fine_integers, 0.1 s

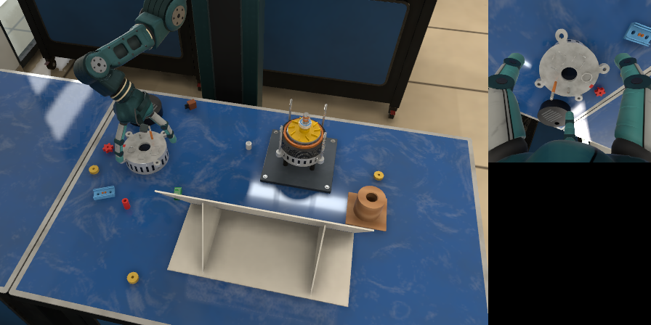R 494 -81 86, 0 0 -100, 18 -98 0, 148, tips 0 -84 153, 73 42 153, -73 42 152. Base. Camera 1214 387 981, -61 -16 -78, -24 97 -1
49414,-8104,8592,-31289,-2792,-34,14780,0,-8405,15253,7266,4195,15255,-7279,4203,15245,0,0,0

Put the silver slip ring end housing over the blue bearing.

49445,-8106,8577,-31306,-2765,-49,14240,0,-7875,15261,6851,3986,15267,-6868,3996,15257,1,0,-1
